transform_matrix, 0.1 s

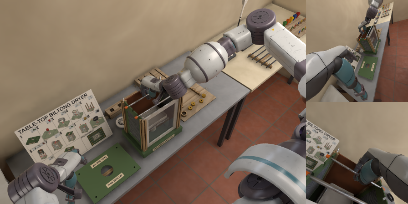R 716 7 264, 28 -1 -96, 96 -2 28, 2, tips 21 47 152, 30 70 154, 6 70 154. L 458 519 427, 0 0 -100, -71 71 0, 119, tips 22 14 152, 30 -130 154, 6 -130 154. Base. Camera 11 572 1241, 50 -43 -75, -65 -76 0
right matrix: 0.025 0.961 0.275 0.716 1.000 -0.022 -0.014 0.007 -0.007 0.276 -0.961 0.264; gripper: 0.002; thumb: 0.021 0.047 0.152; index: 0.030 0.070 0.154; middle: 0.006 0.070 0.154
left matrix: -0.705 -0.709 -0.002 0.458 -0.709 0.705 -0.004 0.519 0.004 -0.001 -1.000 0.427; gripper: 0.119; thumb: 0.022 0.014 0.152; index: 0.030 -0.130 0.154; middle: 0.006 -0.130 0.154
base: 0.000 0.000 0.000

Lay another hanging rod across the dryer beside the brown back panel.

right matrix: 0.026 0.961 0.274 0.716 1.000 -0.023 -0.014 0.006 -0.008 0.274 -0.962 0.262; gripper: 0.000; thumb: 0.021 0.051 0.151; index: 0.030 0.067 0.153; middle: 0.006 0.069 0.154
left matrix: -0.705 -0.709 -0.002 0.458 -0.709 0.705 -0.004 0.519 0.004 -0.002 -1.000 0.427
